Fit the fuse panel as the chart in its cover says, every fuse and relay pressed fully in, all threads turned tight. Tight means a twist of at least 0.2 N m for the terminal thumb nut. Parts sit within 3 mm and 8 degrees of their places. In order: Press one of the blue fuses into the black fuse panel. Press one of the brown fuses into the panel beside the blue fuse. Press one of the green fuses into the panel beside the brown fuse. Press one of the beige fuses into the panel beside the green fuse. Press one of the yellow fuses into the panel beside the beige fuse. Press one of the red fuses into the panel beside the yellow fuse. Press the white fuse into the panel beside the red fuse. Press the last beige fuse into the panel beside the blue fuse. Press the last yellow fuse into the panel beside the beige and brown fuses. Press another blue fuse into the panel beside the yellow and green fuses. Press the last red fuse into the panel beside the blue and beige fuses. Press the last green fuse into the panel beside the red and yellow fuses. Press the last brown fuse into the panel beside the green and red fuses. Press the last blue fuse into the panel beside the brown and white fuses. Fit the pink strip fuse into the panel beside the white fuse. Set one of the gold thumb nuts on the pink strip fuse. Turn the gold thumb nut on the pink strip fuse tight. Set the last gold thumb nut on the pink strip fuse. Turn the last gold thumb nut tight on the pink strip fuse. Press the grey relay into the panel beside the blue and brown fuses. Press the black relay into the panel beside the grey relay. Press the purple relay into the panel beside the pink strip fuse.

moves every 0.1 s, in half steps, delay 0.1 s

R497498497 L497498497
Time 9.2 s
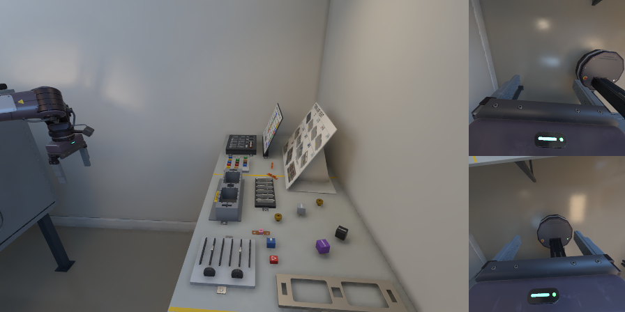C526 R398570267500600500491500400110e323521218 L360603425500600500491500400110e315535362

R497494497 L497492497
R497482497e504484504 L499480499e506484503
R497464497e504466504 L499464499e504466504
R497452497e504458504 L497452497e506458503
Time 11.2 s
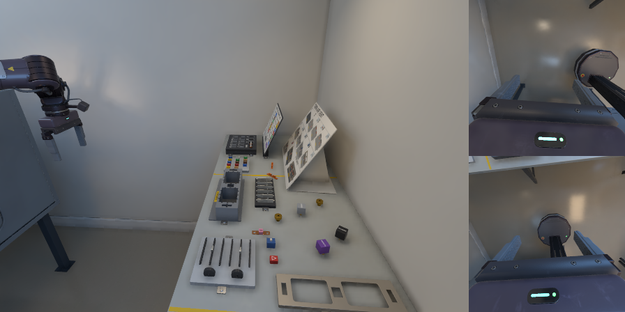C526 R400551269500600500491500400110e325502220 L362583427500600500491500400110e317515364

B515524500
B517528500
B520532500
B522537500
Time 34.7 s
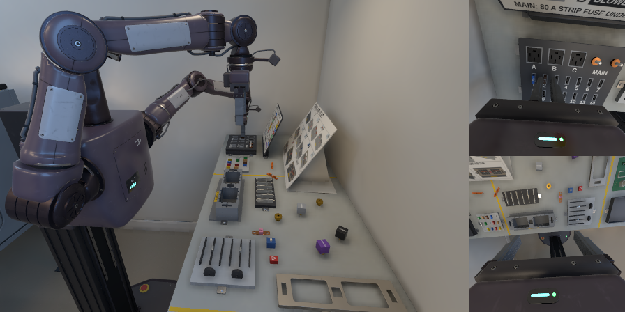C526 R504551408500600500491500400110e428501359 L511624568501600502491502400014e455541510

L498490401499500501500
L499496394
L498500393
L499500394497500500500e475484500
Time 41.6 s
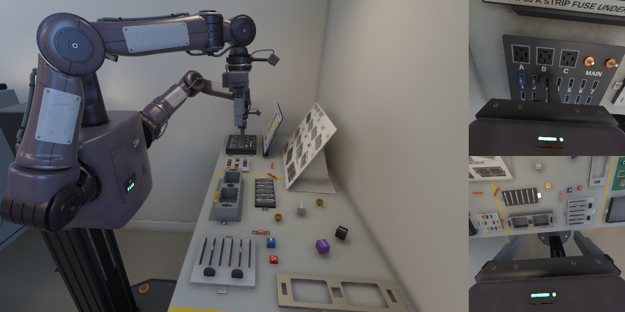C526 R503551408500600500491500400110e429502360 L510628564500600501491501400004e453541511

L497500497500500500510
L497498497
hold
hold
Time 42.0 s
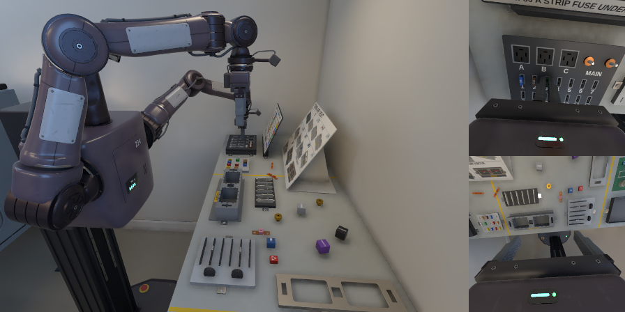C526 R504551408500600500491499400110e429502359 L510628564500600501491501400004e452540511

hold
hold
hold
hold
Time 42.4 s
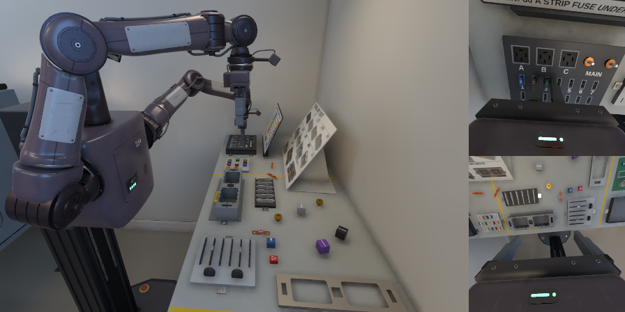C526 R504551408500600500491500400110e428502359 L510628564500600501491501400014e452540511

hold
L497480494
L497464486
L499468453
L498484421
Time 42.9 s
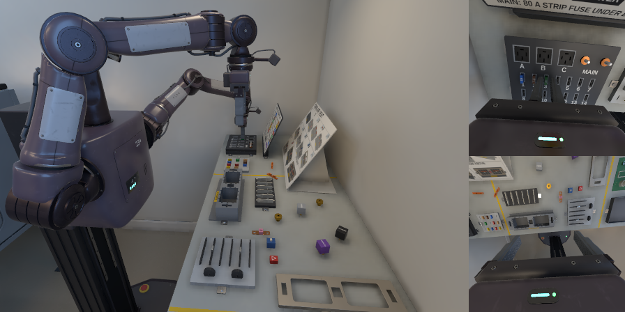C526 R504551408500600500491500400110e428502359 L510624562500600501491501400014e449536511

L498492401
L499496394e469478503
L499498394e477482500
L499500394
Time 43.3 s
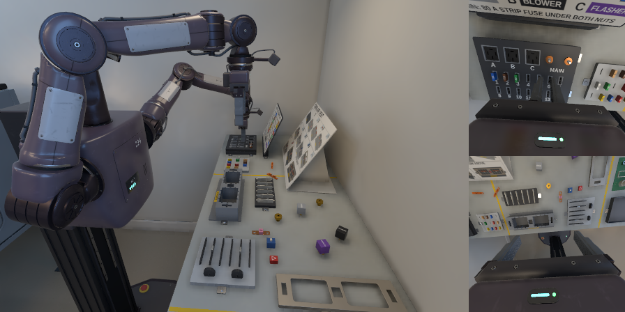C526 R504551408500600500491500400110e428502359 L511622543501600502491502400014e442532512

L500500393
L499498394497500500500
L498498395
L499502402
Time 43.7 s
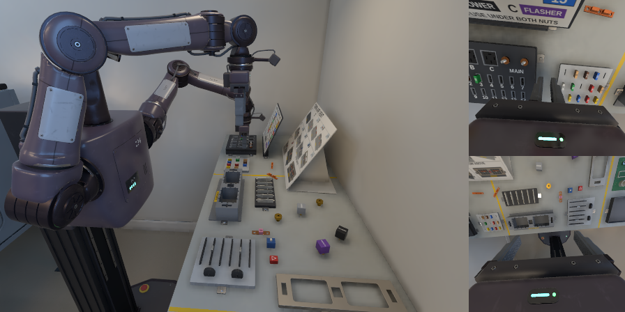C526 R504551408500600500491500400110e428502359 L511623520500600501491501400014e438530512

L499520431
L497538463
L497544486
L499536496
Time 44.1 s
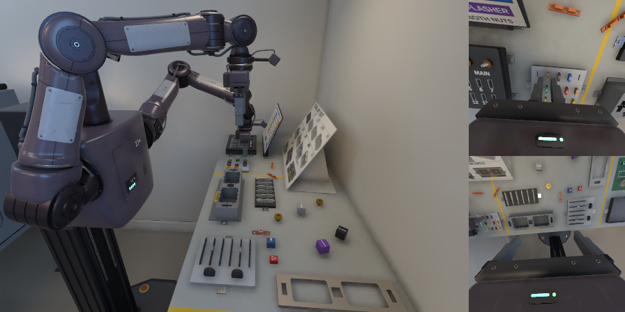C526 R504551408500600500491500400110e428502359 L511628505500600501491501400014e441532512

L499520499
hold
hold
hold
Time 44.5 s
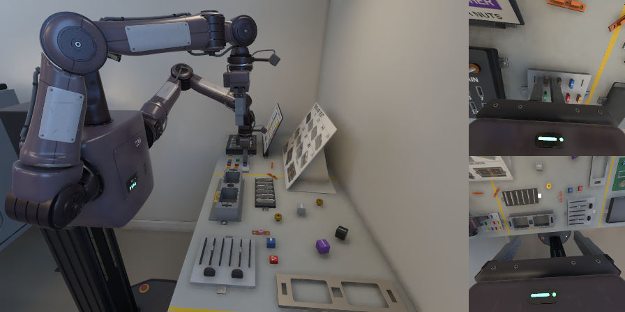C526 R504551408500600500491500400110e428502359 L511633505500600500491500400014e442534513

hold
hold
hold
L499498501
hold
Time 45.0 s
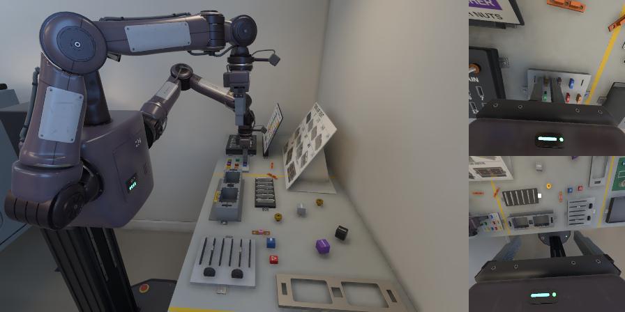C526 R504551408500600500491500400110e428502359 L511633505500600500491500400014e442534513

hold
hold
L497498497500500500486
hold
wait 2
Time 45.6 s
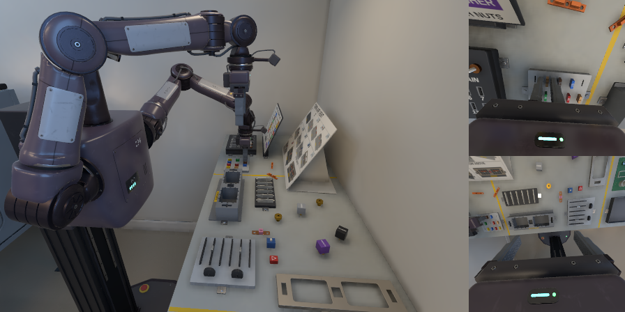C526 R504551408500600500491500400110e428502359 L512633505500600500491500400013e442534513

hold
hold
L499488499
L499470499
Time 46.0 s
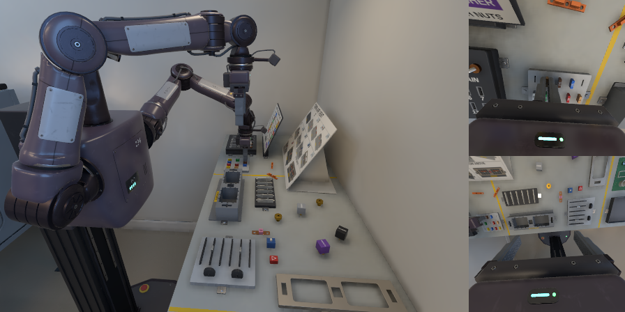C526 R504551408500600500491500400110e428502359 L511632505500600500491500400004e442534513

L497452508
L496440524e489474486
L494448551
L494474582
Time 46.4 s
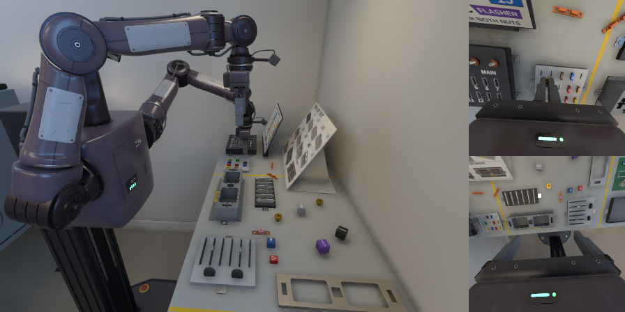C526 R504551408500600500491500400110e428502359 L511622509500600500491500400004e439530511

L495494600
L495500606
L494498605
L492496603
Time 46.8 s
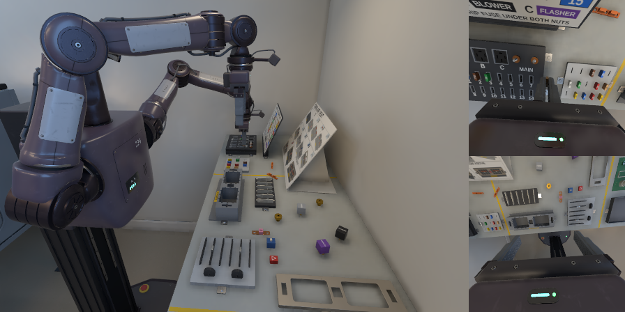C526 R504551408500600500491500400110e428502359 L511621531500600500491500400004e439530512

L492498600
L494498596
L495506578
L497520548
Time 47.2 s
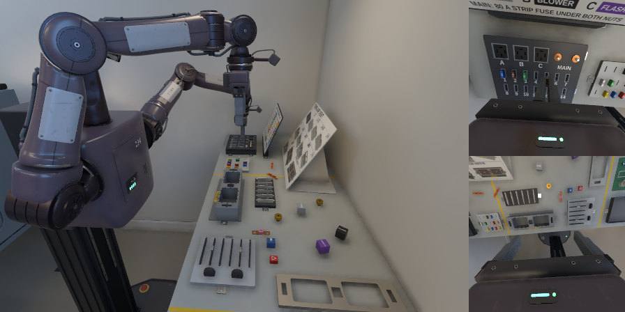C526 R504551408500600500491500400110e428502359 L510621553500600500491500400004e445533511

L497520520
L496508504
hold
hold
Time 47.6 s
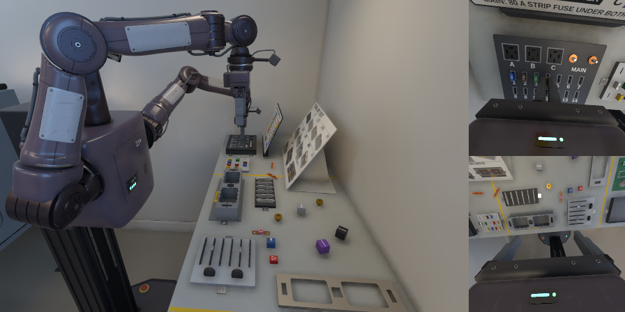C526 R504551408500600500491500400110e428502359 L510624558500600500491500400004e448536511

hold
hold
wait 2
L496496496
hold
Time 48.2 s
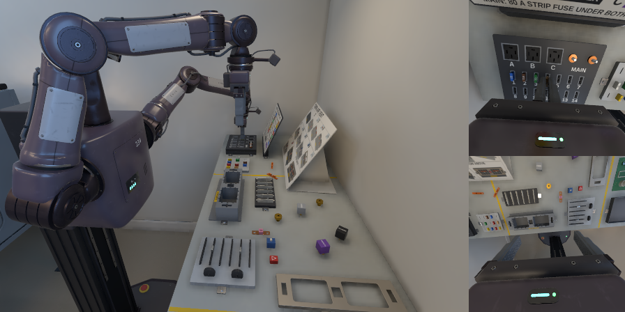C526 R504551408500600500491500400110e428502359 L510624558500600500491500400004e448537511

hold
L497498497
hold
L497500497
L497504497
L497508497
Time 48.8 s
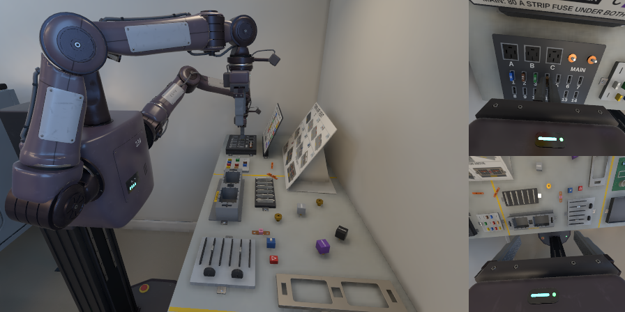C526 R504551408500600500491500400110e428502359 L510624557500600500491500400004e448536511

L497508497
L497506497
L497512497
L497520497
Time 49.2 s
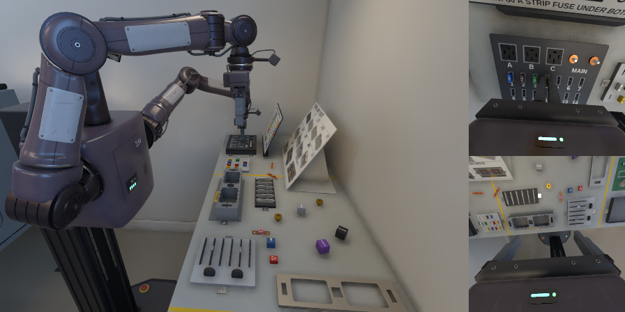C526 R504551408500600500491500400110e428502359 L510626557500600500491500400004e448537512

L496530499
L496538499
L496534499
L496530499
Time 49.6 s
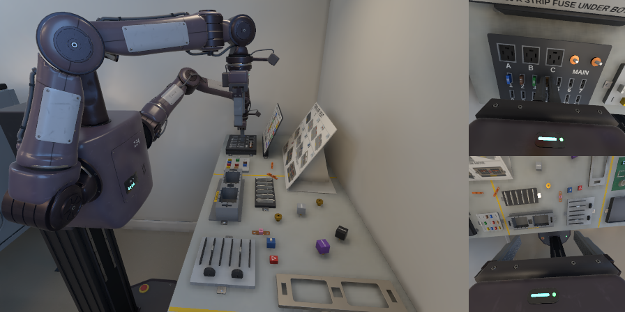C526 R503551407500600500491500400110e429502359 L510628557501600501491502400005e448539513

hold
hold
L496514499
L497502497500500500510
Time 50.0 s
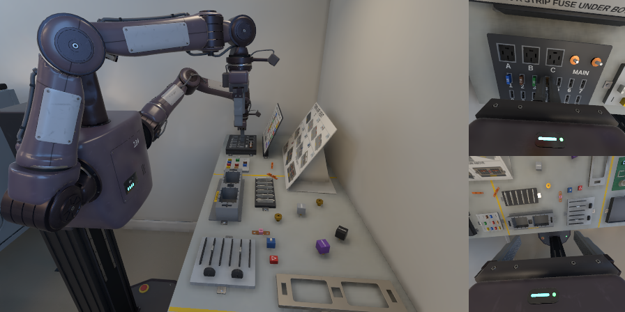C526 R503551408500600500491500400110e429502360 L510628557501600501491501400004e449539512

L497500497
L497498497
hold
hold
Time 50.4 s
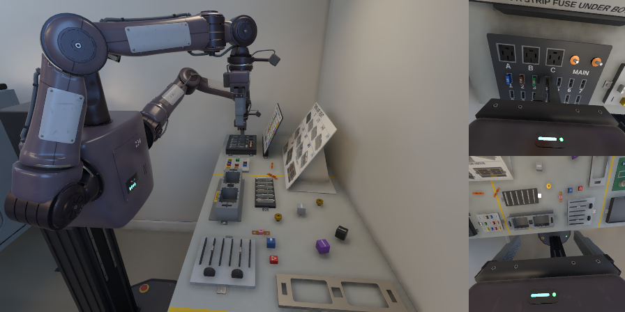C526 R504551408500600500491500400110e428502359 L510628557500600501491501400014e448538512

L497498497
hold
hold
hold
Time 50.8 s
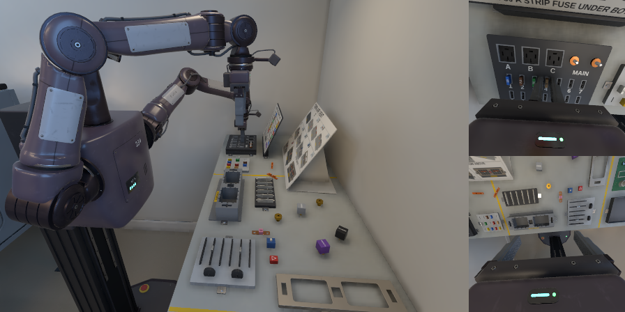C526 R504551408500600500491500400110e428502359 L510628557501600501491501400014e447538513

hold
L496498499
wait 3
L496482496
L494468489
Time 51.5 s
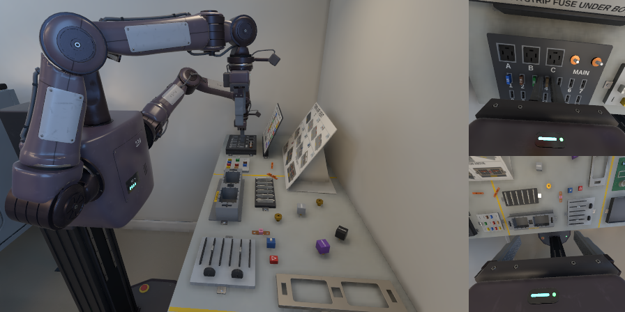C526 R504551408500600500491500400110e428502359 L510627557500600501491501400014e447537513

L486470460
L475480432e455474505
L468488414e445478510
L464494407499500501500e448488513
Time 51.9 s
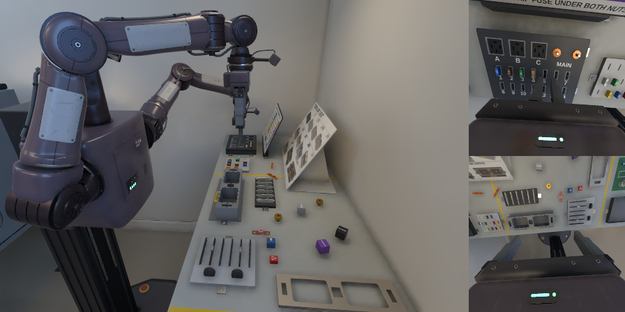C526 R504551408500600500491500400110e428502359 L506623547501600502491502400014e440533513

L464500404e453496513
L466500404e458498508
L465500405e465500507
L465498405e472502506
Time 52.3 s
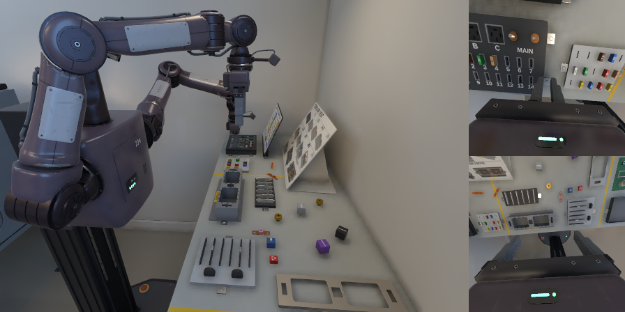C526 R504551408500600500491500400110e428502359 L499623527500600501491501400014e428531516

L466500407499500501500
L469504415
L480522443
L490540473
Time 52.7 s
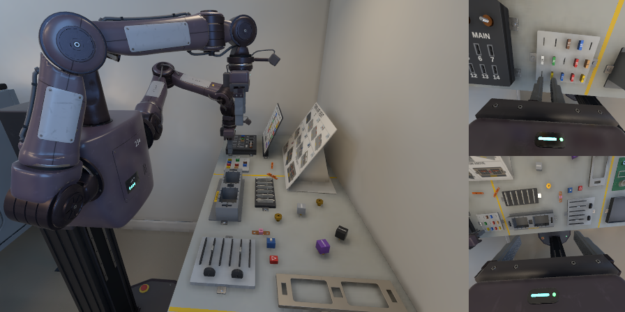C526 R504551408500600500491500400110e428502359 L493624508500600501491501400014e422532517

L494544491
L497534497
L497518500
L496504499
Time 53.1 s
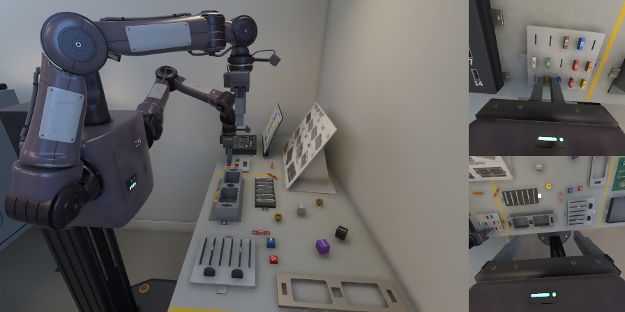C526 R504551408500600500491500400110e428502359 L492632506499600500491500400014e424536519

hold
hold
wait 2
L500498500
hold
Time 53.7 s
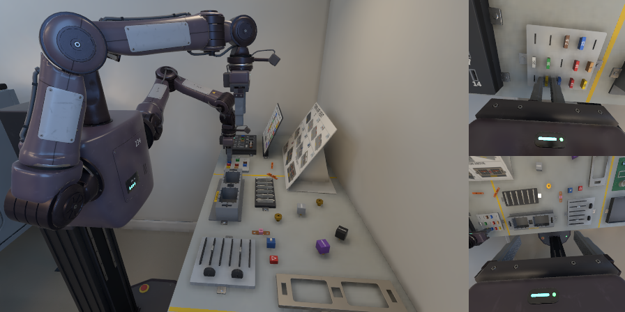C526 R504551408500600500491500400110e428502359 L492633506500600500491500400014e424537519

L499498499
L499498499
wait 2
L499498499500500500486
hold
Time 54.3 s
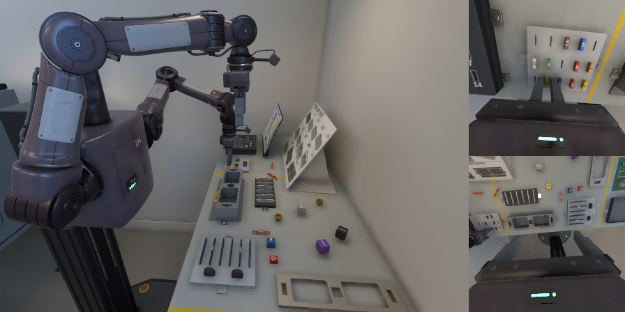C526 R504551408500600500491500400110e428502359 L493633506500600500491500400014e424537519

hold
hold
L496498499
hold
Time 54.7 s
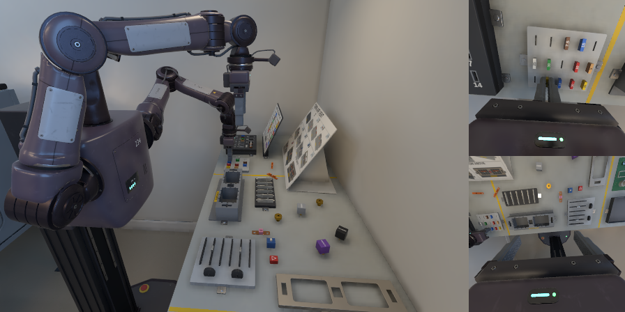C526 R504551408500600500491500400110e428502359 L493633506499600500491500400005e424537519

L497490497
L497474497
L500454506
L504438516e494464480
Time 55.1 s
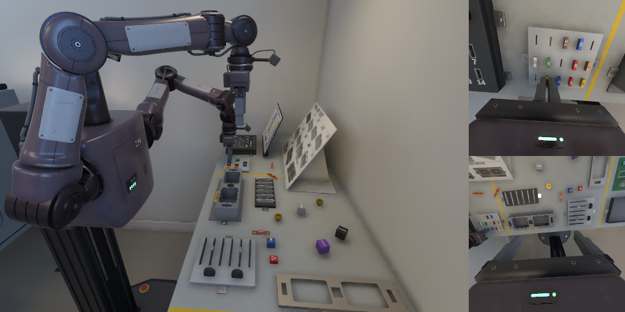C526 R504551408500600500491500400110e428502359 L493629507500600500491500400004e423536519

L513446538e506452469
L524472567e523466475
L529492586e535490487
L534500593499500499500e542502495
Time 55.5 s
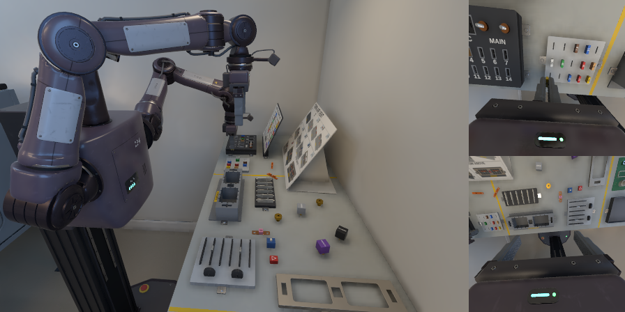C526 R504551408500600500491500400110e428502359 L497620518499600500491500400004e424528514

L534500593
L532498592
L529496586
L528498582
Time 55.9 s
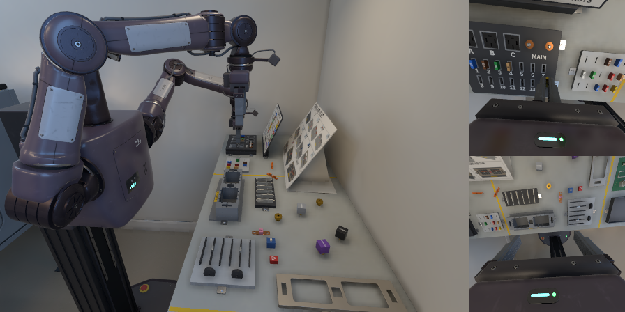C526 R504551408500600500491500400110e428502359 L504621539500600499491499400004e434529512

L522506565
L514518540
L504520516
hold
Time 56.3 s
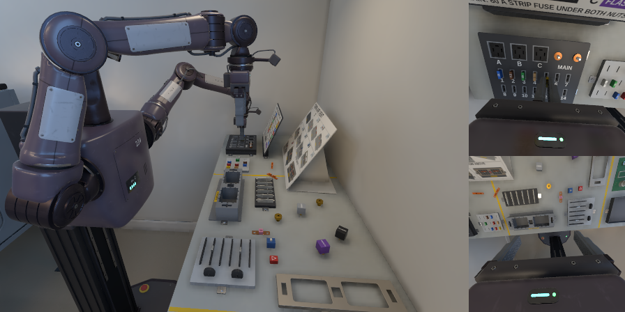C526 R504551408500600500491500400110e428502359 L509624551499600499491499400004e444533511

L497498497
hold
hold
hold
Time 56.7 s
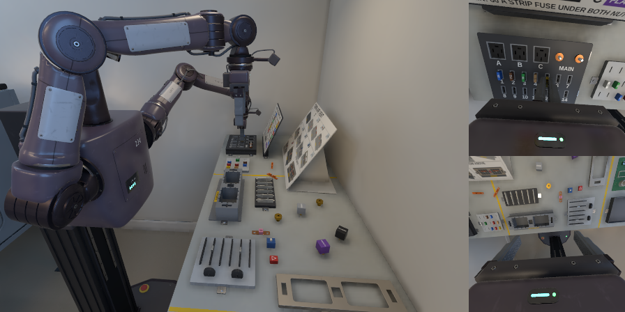C526 R504551408500600500491500400110e428501359 L509624551500600500491500400004e445533511

hold
hold
hold
L496496496
hold
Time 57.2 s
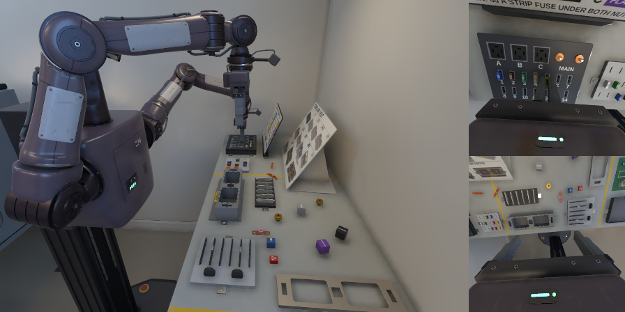C526 R504551408500600500491500400110e428502359 L509624551500600500491500400004e445533511

hold
hold
L496504499
L497508497
L499508499
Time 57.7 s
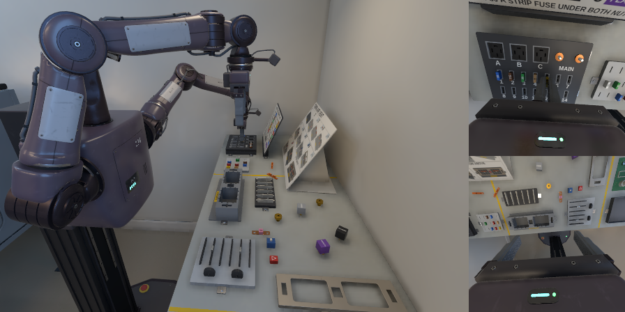C526 R504551408500600500491500400110e428502359 L509625551500600500491500400004e445534512

L499508499
L497514497
L497520497
L496528499
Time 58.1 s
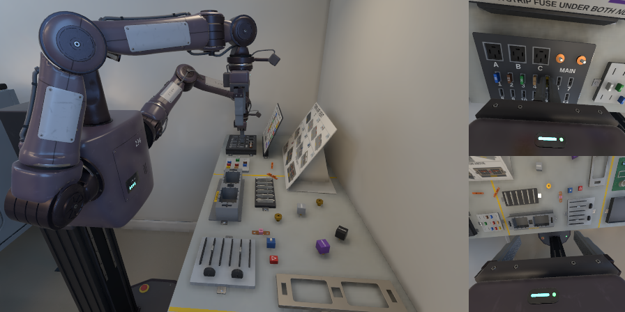C526 R504551408500600500491500400110e428501359 L509627551500600500491500400004e445535512

L496534499
L496530499
hold
hold
